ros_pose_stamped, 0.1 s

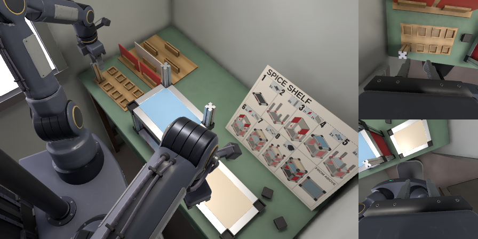R 303 -170 1145, 0 0 -100, 1 -100 0, 42. L 228 495 936, 0 -1 -100, 34 -94 1, 42. Base. Camera 211 -342 1746, 22 49 -85, 92 -40 0
right_pose: {position: {x: 0.3028, y: -0.1704, z: 1.1445}, orientation: {x: -1.000, y: -0.003, z: 0.001, w: 0.002}}
right_gripper: {position: 0.0423}
left_pose: {position: {x: 0.2276, y: 0.4954, z: 0.9361}, orientation: {x: 0.985, y: 0.171, z: -0.001, w: 0.005}}
left_gripper: {position: 0.0415}
base: {forward: 0.0000, left: 0.0000, turn_left: 0.000}

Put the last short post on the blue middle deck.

right_pose: {position: {x: 0.3028, y: -0.1701, z: 1.1446}, orientation: {x: -1.000, y: -0.003, z: 0.001, w: 0.002}}
left_pose: {position: {x: 0.2178, y: 0.5329, z: 0.9234}, orientation: {x: 0.985, y: 0.174, z: -0.001, w: 0.000}}
base: {forward: 0.0001, left: 0.0003, turn_left: 0.000}
